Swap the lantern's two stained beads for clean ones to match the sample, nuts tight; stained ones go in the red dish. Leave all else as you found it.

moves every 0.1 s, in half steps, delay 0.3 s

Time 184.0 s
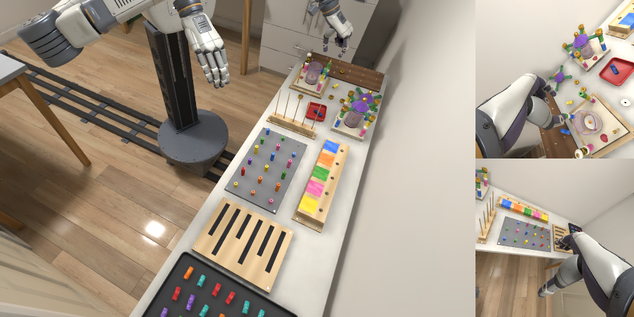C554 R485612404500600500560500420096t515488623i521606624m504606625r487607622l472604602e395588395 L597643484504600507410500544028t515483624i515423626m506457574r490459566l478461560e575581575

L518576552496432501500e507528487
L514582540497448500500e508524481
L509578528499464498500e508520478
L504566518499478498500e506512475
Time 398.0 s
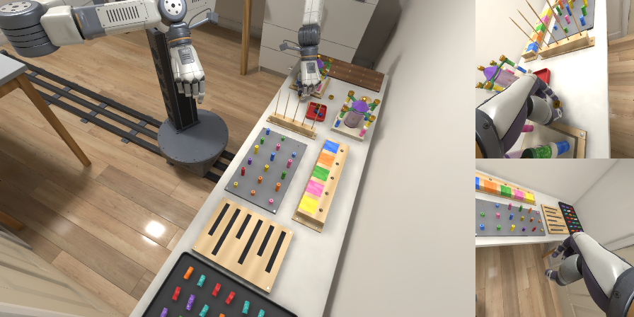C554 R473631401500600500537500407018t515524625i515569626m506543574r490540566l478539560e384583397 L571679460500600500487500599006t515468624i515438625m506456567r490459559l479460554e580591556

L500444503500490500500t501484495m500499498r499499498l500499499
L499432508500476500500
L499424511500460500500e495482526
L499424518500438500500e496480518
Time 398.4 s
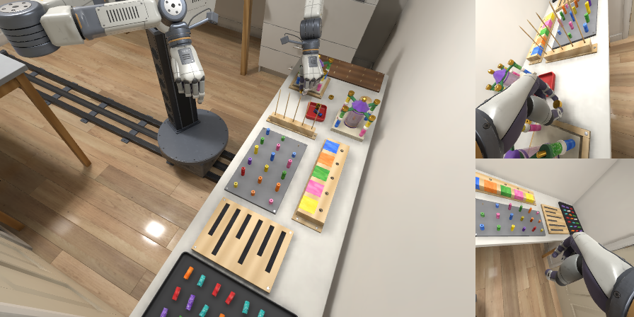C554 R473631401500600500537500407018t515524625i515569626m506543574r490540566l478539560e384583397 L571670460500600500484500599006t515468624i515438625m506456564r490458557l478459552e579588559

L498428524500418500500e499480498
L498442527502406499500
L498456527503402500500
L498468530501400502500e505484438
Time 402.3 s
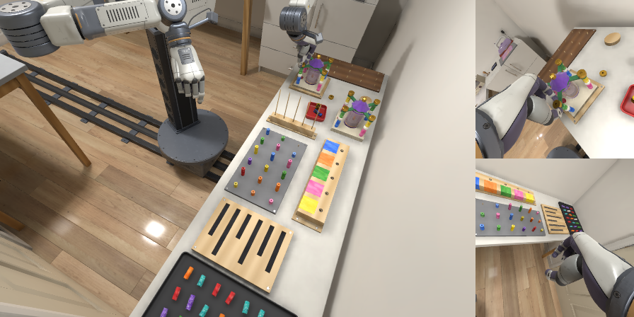C554 R473631401501600500537500407018t515524625i515569626m506543574r490540566l478539560e384583397 L570654479500600500418500443006t515468624i515438625m506455563r490458556l478458551e578577536

L500502500500604500500
L500502500498606501500e493536625
L500500500498606501500
L501500502499604498500
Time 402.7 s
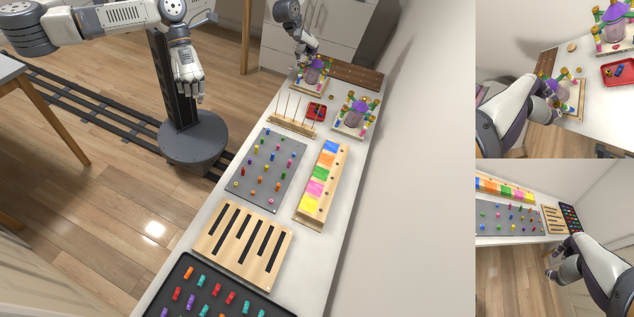C554 R473631401501600500537500407018t515524625i515569626m506543574r490540566l478539560e384583397 L570654479500600500400500506006t515468624i515438625m506455563r490458556l478458551e579578553

L500500500499600498500
L500502500500590500500
L500502500498582501500
L500500500498576501500
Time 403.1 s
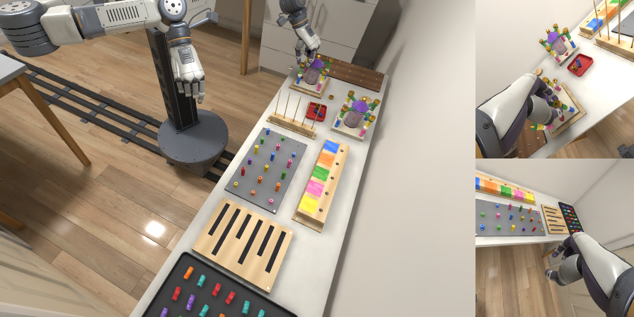C554 R473631401501600500537500407018t515524625i515569626m506543574r490540566l478539560e384583397 L570654479500600501432500573006t515468624i515438625m506455563r490458556l478458551e575584576

L501500502500574500500
L503502500500572500500
L502500499500572500500
L502500499500574500500e512502473
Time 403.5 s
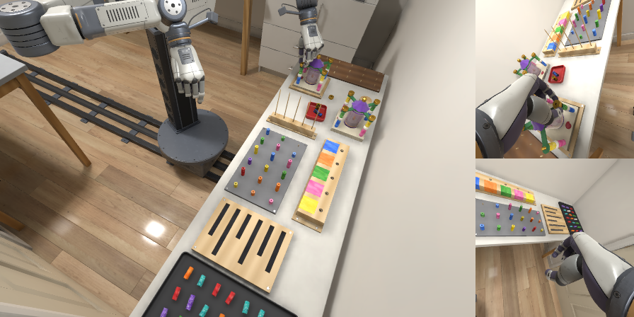C554 R473631401501600500537500407018t515524625i515569626m506543574r490540566l478539560e384583397 L570654479500600500484500599006t515468624i515438625m506455563r490458556l478458551e572586583

L500500500500578500500
L500500500500584500500
L500500500500594500500
L500500500500604500500
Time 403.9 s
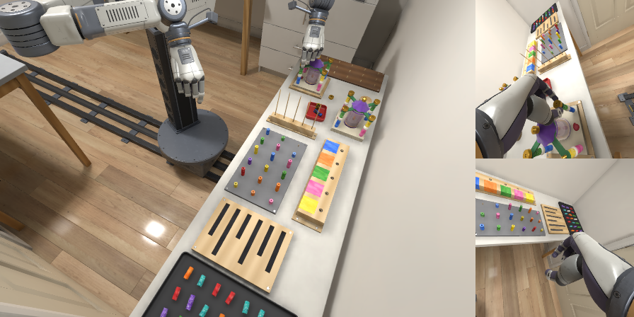C554 R473631401501600500537500407018t515524625i515569626m506543574r490540566l478539560e384583397 L570654479500600500535500594006t516468624i515438625m506455563r490458556l478458551e574586578

L500500500502608499500e521494403
L500500500502608499500
L500500500502608499500
L500500500503608500500e504494401
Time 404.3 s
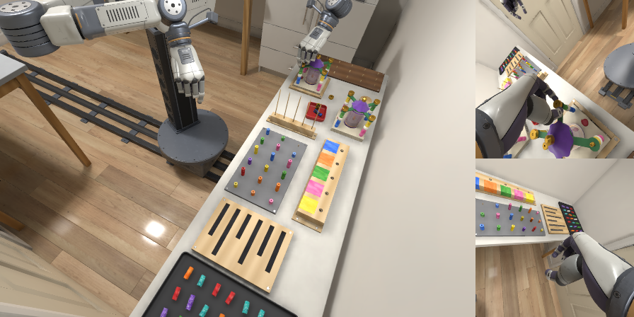C554 R473631401500600500537500407018t515524625i515569626m506543574r490540566l478539560e384583397 L570654479500600499586500551006t516468624i515438625m506455563r490458556l478458551e578586563

L500500500503608500500
L500500500503608498500
L500500500502608496500t499484495i503517494r500499500e492490425
L500500500503600498500
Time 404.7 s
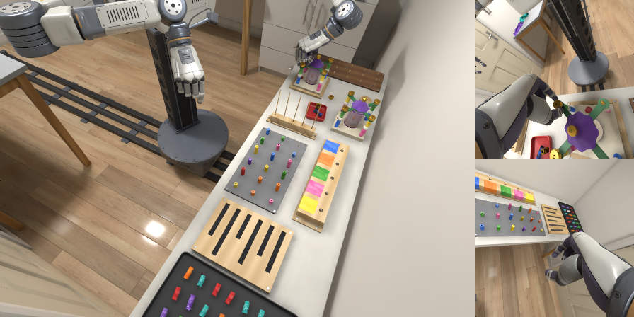C554 R473631401500600500537500407018t515524625i515569626m506543574r490540566l478539560e384584397 L570654479499600499597500477006t516468624i515438625m506455563r490458556l478458551e580585544

L502500499503584498500
L502500499502560499500
L500500500502530499500
L500500500
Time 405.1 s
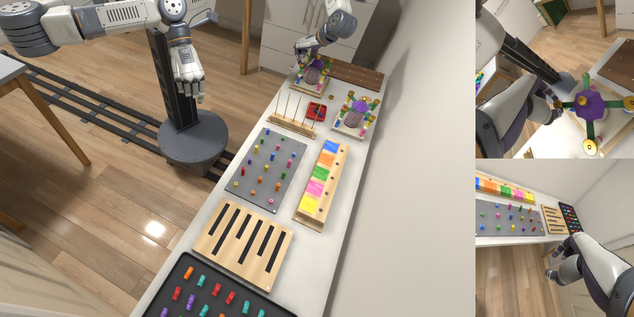C554 R473631401500600500537500407018t515524625i515569626m506543574r490540566l478539560e384583397 L570654479499600499558500418006t516468624i515438625m506455563r490457556l478458551e578584532

hold
hold
L500500500500494497500t499491497i501509497e500492503
L500500500499486498500t500499500i500501500
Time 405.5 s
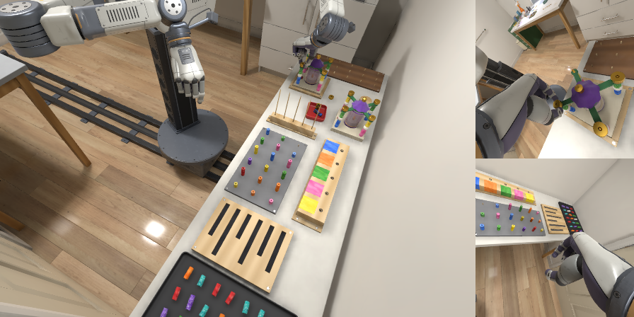C554 R473631401500600500537500407018t515524625i515569626m506543574r490540566l478539560e384583397 L570654479499600500541500409006t516468624i515438625m506455563r490457556l478458551e578584530

L500498500500468500500t500502500i500498500
L500498500500448500500t500504500i500496500
L500496500500422500500e507506538
L501496502500400500500
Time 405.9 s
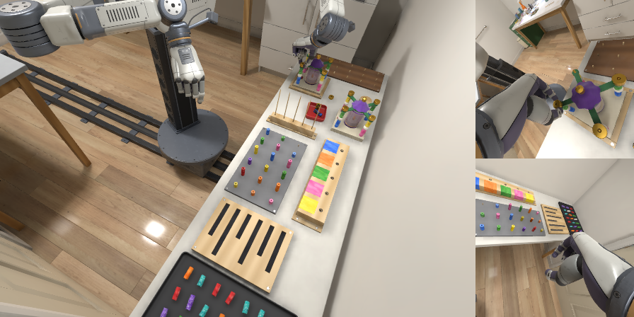C554 R473631401501600500537500407018t515524625i515569626m506543574r490540566l478539560e384583397 L570654479500600500547500412008t515469624i515437625m506455563r490457556l478458551e578583531

L501496502498388501500t500502500i500499500m500501505r500501504l500501503e508504575
L501496502498386501500i500499500m500500506
L500496500498386501500m500501504r500503504l501503504
L500496500500386500500m500500506r500501505l501502503e493500602
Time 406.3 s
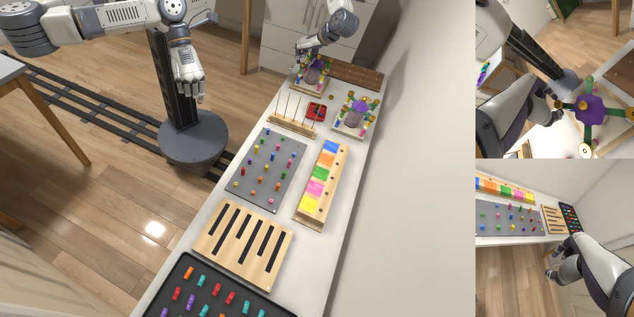C554 R473631401501600500537500407018t515524625i515569626m506543574r490540566l478539560e384583397 L570654479501600500589500454013t515473624i515434625m506455563r490457556l478458551e580585542

L500498500500386500500r500501505l501501503
L498498501497388500500m500500505r500500504
L498500501497396500500l500500502
L498498501497404500500l500500502e477502574
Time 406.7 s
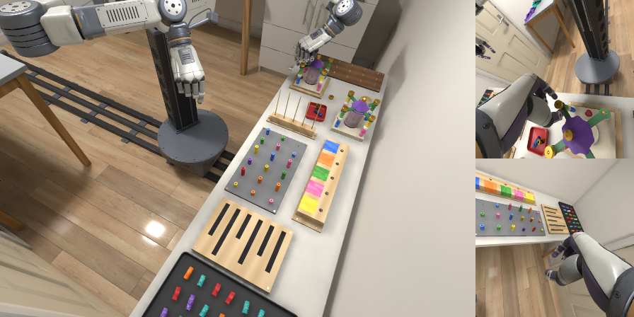C554 R473631401501600500537500407018t515524625i515569626m506543574r490540566l478539560e384583397 L570653479500600501594499534014t515474624i515432625m506457570r490460562l479461556e579585562

L500500500500410500500r500500501
L500500500500420500500
L497500500500426500500
L497500500498426501500
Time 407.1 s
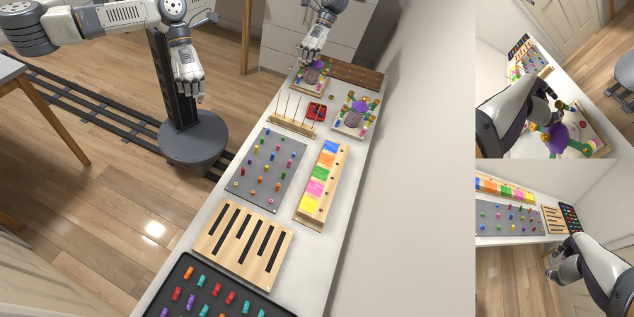C554 R473631401501600500537500407018t515524625i515569626m506543574r490540566l478539560e384583397 L570653479500600501546499589014t515474624i515432625m506457574r490460565l478461559e574586578

L500500500499426498500
L500500500500426500500
L500498497500422500500
L500500497500416500500
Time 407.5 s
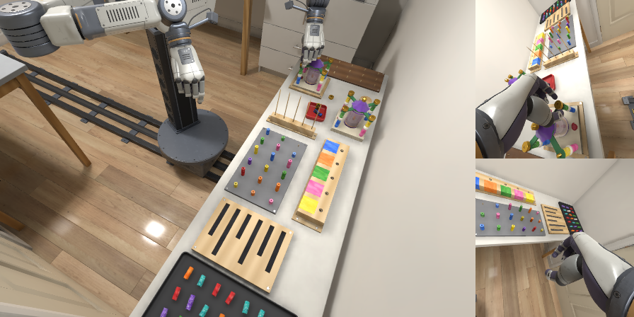C554 R473631401501600500537500407018t515524625i515569626m506543574r490540566l478539560e384583397 L570653479500600500494500600014t515474624i515432625m506457574r490460566l478461559e572587583

L502500499499410498500
L502500499499400498500
L502502499500392500500
L502504499500388500500
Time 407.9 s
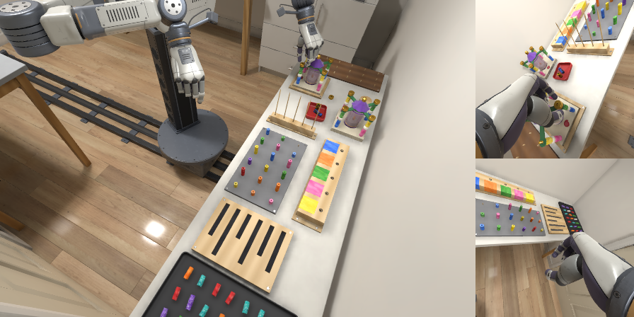C554 R473631401500600500537500407018t515524625i515569626m506543574r490540566l478539560e384583397 L570653479500600500441499581014t515474624i515432625m506457574r490460566l478461559e575587577

L502504499503386500500e516496371
L500504500503384500500
L500502500503384500500e499504392
L498504501503402500500e494484414
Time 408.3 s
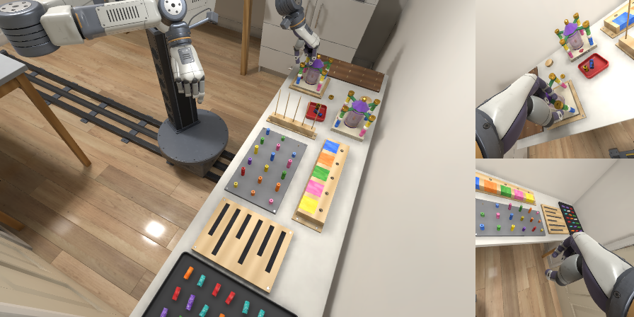C554 R473631401500600500537500407018t515524625i515569626m506543574r490540566l478539560e384583397 L570653479500600499401500517014t515474624i515432625m506457574r490460566l478461559e580586554

L499502498503422500500e492464435
L500500500503454500500e493466462
L500500500501482502500
hold
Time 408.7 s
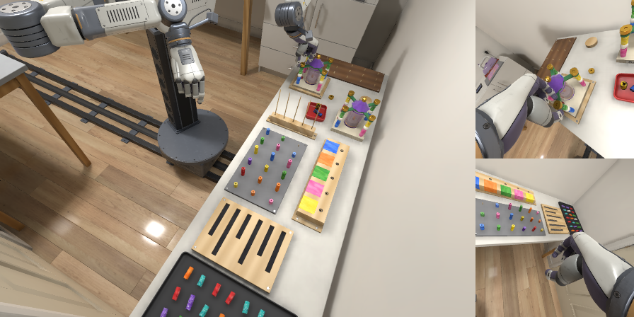C554 R473631401500600500537500407018t515524625i515569626m506543574r490540566l478539560e384583397 L570654479501600499416500445014t515474624i515432625m506457574r490460566l478461559e579583536

hold
hold
Lt500496500i500504500
hold
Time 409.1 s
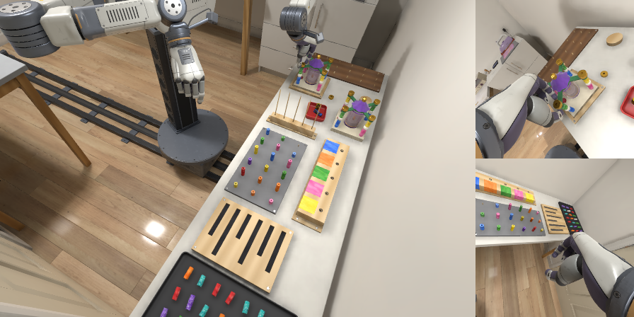C554 R473631401500600500537500407018t515524625i515569626m506543574r490540566l478539560e384583397 L570654479500600500425500434014t515474624i515432625m506457574r490460566l478461559e579582534

Lt500496500i500504500
Lt500497500i500504500
Lt500497500i500505500
Lt500497499i500504499
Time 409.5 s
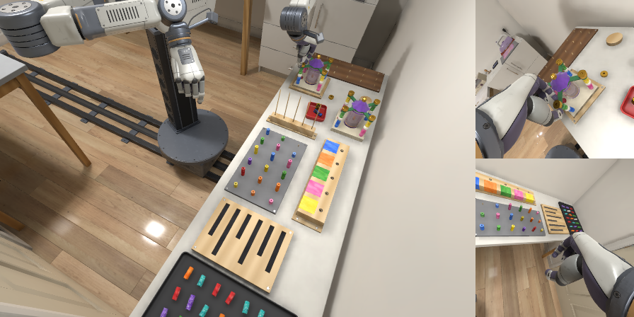C554 R473631401501600500537500407018t515524625i515569626m506543574r490540566l478539560e384583397 L570654479500600500425500434009t515470624i515436625m506457574r490460566l478461559e579582534

Lt501490497i502510496m500500497r500500497l501499498
Lt502484495i503516494
L500500500500508500500t501485495m500500497r500500497l501500497
L500500500500528500500t501484495m500500497r500500497l501500498
L500500500500556500500t501486496i502514496m500500497r500500497l500500498
L498500501500582500500t500492498i500508498m500500497r500500497l500500498e506488556
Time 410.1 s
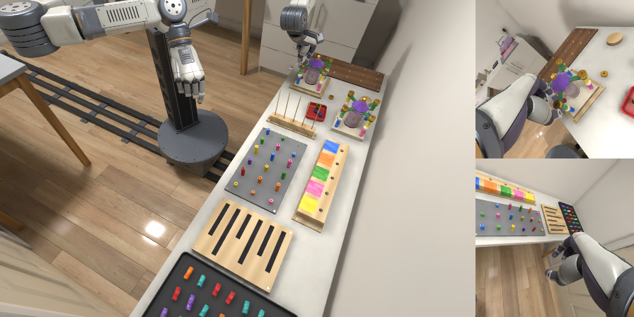C554 R473631401500600500537500407018t515524625i515569626m506543574r490540566l478539560e384583397 L570654479500600500423500436006t515468624i516438625m506456571r490460563l479460557e579582535

L500500503500598500500t500494499i500506499m500500497r500500497l500500498
L501500502500604500500t500493498i500507498m500500497l500499498
L500500500500604500500t500491497i502509497m500500497r500499497l500499498e496504605
L498500501498606501500t500489497i502511497m500500497l500499498
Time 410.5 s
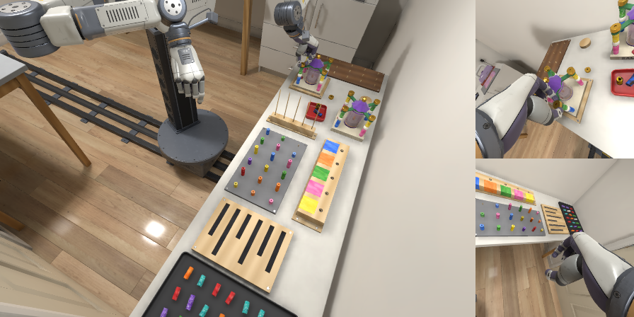C554 R473631401501600500537500407018t515524625i515569626m506543574r490540566l478539560e384583397 L570654479500600500401500484007t516469624i515438625m506456567r490460560l479460554e579580545

L498500501498606501500t499487496i502512496m500499498
L501500502497604500500t500486496i502514495m500499498r500499499l500499499
L501500502497600500500t499485495i502516494l500499499e472514591
L501500502498590501500r500499499
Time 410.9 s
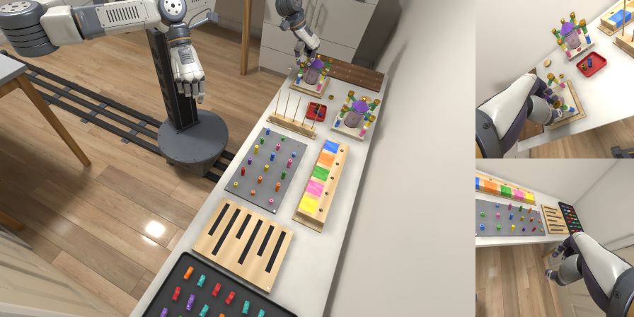C554 R473631401501600500537500407018t515524625i515569626m506543574r490540566l478539560e384583397 L570654479500600501417499556006t516468624i516438625m507456564r490459557l478459552e577582568

L501500502498580501500r499499499
L503500500498574501500
L503500500498570501500
L503500500498568501500e502508496
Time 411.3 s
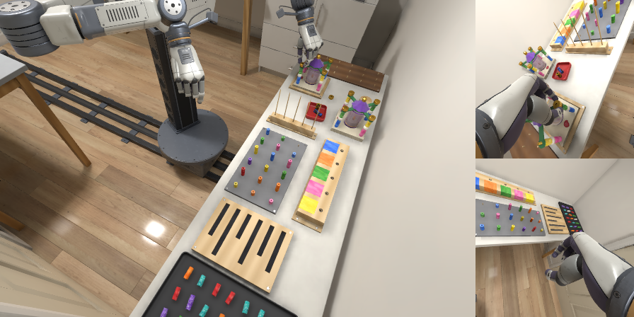C554 R473631401501600500537500407018t515524625i515569626m506543574r490540566l478539560e384583397 L569654479501600501475499597006t516468624i515438625m507455563r490458556l478458551e573585581

L504500499501568502500
L504500499501572502500
L503500498500578503500
L503500498500586503500
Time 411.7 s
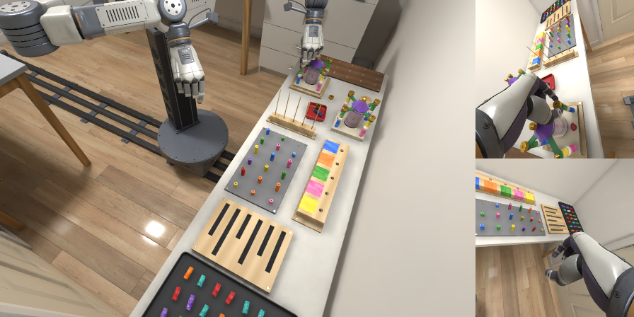C554 R473631401501600500537500407018t515524625i515569626m506543574r490540566l478539560e384583397 L570654479501600501518499598006t516468624i515438625m507455563r490458556l478458551e573586581

L503500498501594502500
L503500498501602502500e522496414
L502500499501606502500
L500500497501606502500e514494401
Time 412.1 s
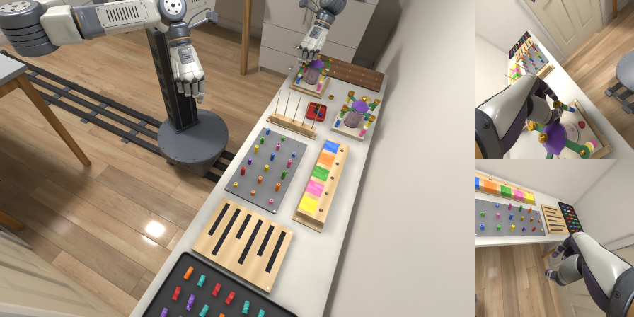C554 R473631401501600500537500407018t515524625i515569626m506543574r490540566l478539560e384583397 L570654479501600500572499570006t516468624i515438625m507455563r490458556l478458551e577585571

L500500497501608502500
L500498497501606502500e502490402
L500500497501606502500
L500500497503606500500
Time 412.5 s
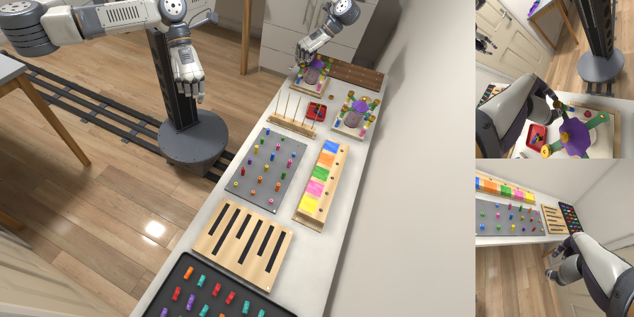C554 R473631401500600500537500407018t515524625i515569626m506543574r490540566l478539560e384583397 L570654479501600499600499501006t516468624i515438625m507455563r490458556l478458551e580585552

L500500497502606499500e491492423
L498498497502596499500
L498498497502580499500
L499500498503552500500
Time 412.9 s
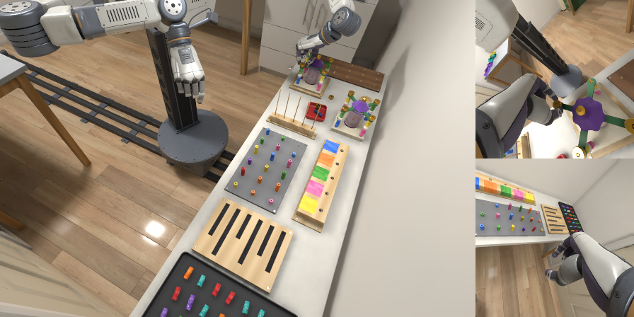C554 R473631401500600500537500407018t515524625i515569626m506543574r490540566l478539560e384583397 L570654479500600499573499432006t516468624i515438625m507455563r490458556l478458551e579583535

L499500498503524500500
Lt498488497i502514496r500499500
Lt497494498i501509497
Lt498492498i502510497
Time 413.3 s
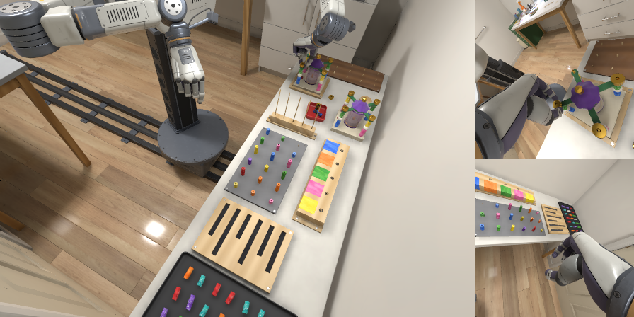C554 R473631401500600500537500407018t515524625i515569626m506543574r490540566l478539560e384583397 L570654479500600500540500409006t516468624i515438625m507455563r490458556l478458551e578582530

L499500498500498500500t499493498i502508498
L499500498500492500500t500498500i500502500
L499500498500484500500t500501500i499499500
L500498500500468500500t500503500i499497500e502496509
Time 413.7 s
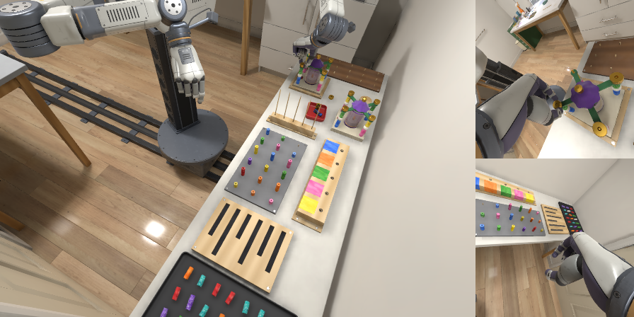C554 R473631401500600500537500407018t515524625i515569626m506543574r490540566l478539560e384583397 L570654479500600500541500409007t515469624i516438625m507455563r490457556l478458551e578582530

L500498500500446500500t500504500i500497500
L500496500500418500500
L500498500500398500500m500500502r500501501l500501501e508506559
L501498502498388501500t500501500i500499500m500501506r500500503l500500503
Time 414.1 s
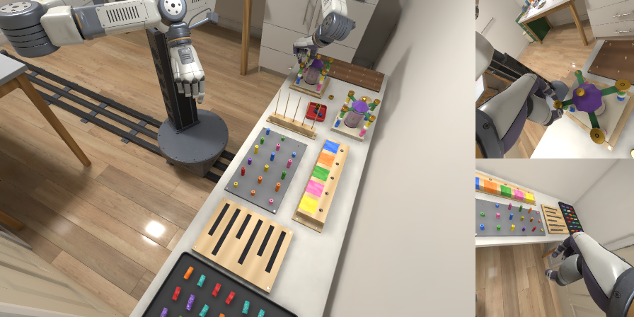C554 R473631401501600500537500407018t515524625i515569626m506543574r490540566l478539560e384583397 L570654479500600500561500421011t515471624i515434625m507455563r490457556l478458551e578582532

L501496502497386500500t500501500m500502507r500501504l500501504
L500496503500386500500m500500505l501503504e501506598
L498496501500386500500m500499504r500503504l501502505
L498498501498388501500m500499504r500502504
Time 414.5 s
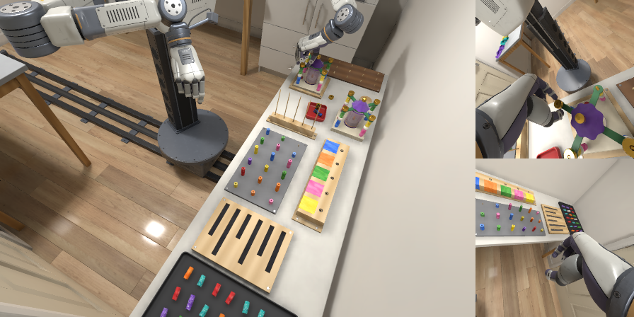C554 R473631401501600500537500407018t515524625i515569626m506543574r490540566l478539560e384583397 L570654479500600500599500485013t515473624i515433626m507457568r490458559l478459554e580584547

L500500500497388500500m500500502e480502602
L500500500497394500500m499500502r500500502l501500502
L498498501497404500500r500500502
L498500501499414498500m500500502
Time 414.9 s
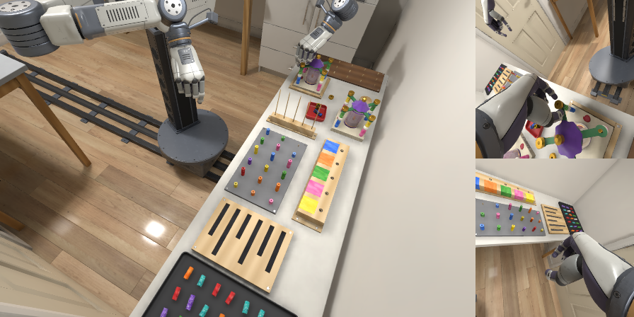C554 R473631401501600500537500407018t515524625i515569626m506543574r490540566l478539560e384583397 L570653479500600501578499562014t515474624i515432626m507456572r490460564l478461558e577585568

L499500498500422500500
L499500498500426500500
L497500500500426500500
L498500501498426501500
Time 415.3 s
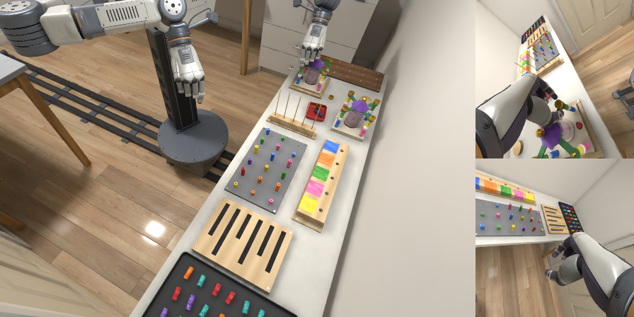C554 R473631401501600500537500407018t515524625i515569626m506543574r490540566l478539560e384583397 L570653479500600501525499597014t515474624i515432626m506456574r490460565l479461560e573586580

L500500500500426500500
L502500499500422500500
L500498497499416498500
L502500499499410498500
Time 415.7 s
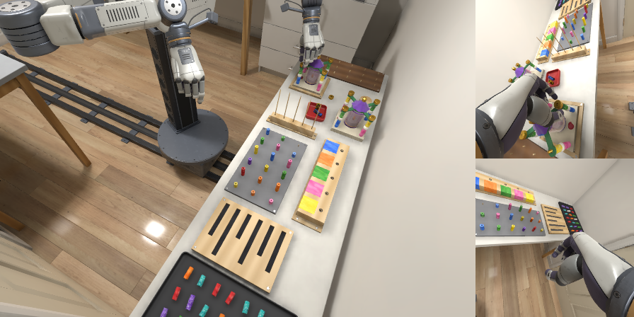C554 R473631401501600500537500407018t515524625i515569626m506543574r490540566l478539560e384583397 L570653479500600501473499596014t515474624i515432626m507456574r490460565l479461560e572587583

L502500499500400500500
L502502499500390500500
L500502497502386499500e523488368
L500504497502384499500
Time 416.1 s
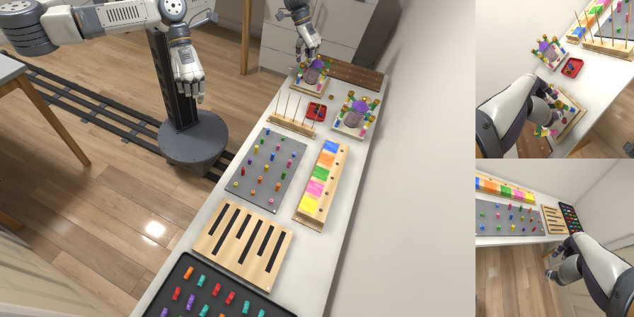C554 R473631401500600500537500407018t515524625i515569626m506543574r490540566l478539560e384583397 L570653479500600500421500561014t515474624i515432626m507456574r490460565l479461560e576586572

L502502499503384500500
L500502500501388502500e499504402
L498504501503404500500e494486418
L498504501503426500500e491468436
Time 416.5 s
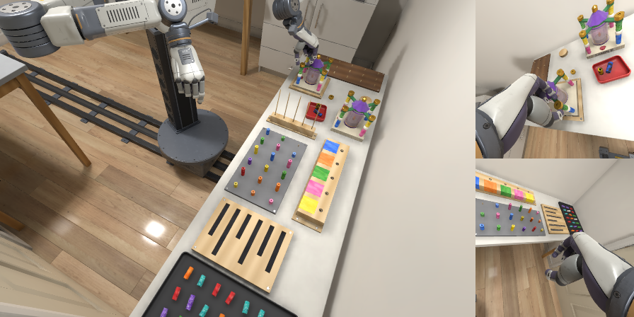C554 R473631401500600500537500407018t515524625i515569626m506543574r490540566l478539560e384583397 L570654478500600499401500483014t515474624i515432626m507456574r490460565l479461560e580586547

L500502500503456500500
hold
hold
hold
